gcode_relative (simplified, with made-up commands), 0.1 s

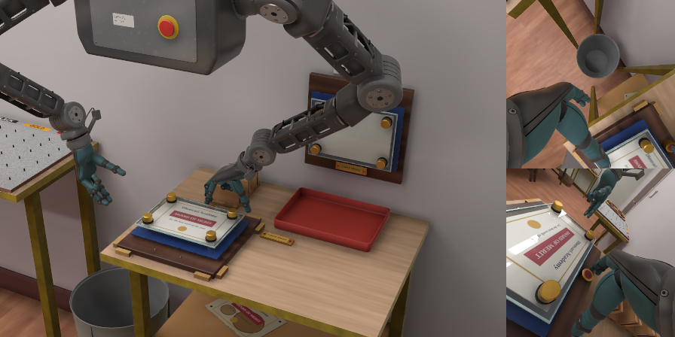R 212 -39 48, 9 -1 -100, 1 100 0, 96, tips 15 -12 123, 24 106 124, 6 106 125, -10 40 66. L 89 240 94, 0 -87 -50, 0 -50 87, 96, tips 15 12 123, 24 -106 124, 6 -106 125, -10 -41 66. Base. Camera -1231 -764 1025, 80 36 -47, 42 -91 1

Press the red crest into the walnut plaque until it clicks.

T1 G91 G1 X0.5 Y-1.6 Z-3.5 A0.0 B-0.4 C0.3 S96.0
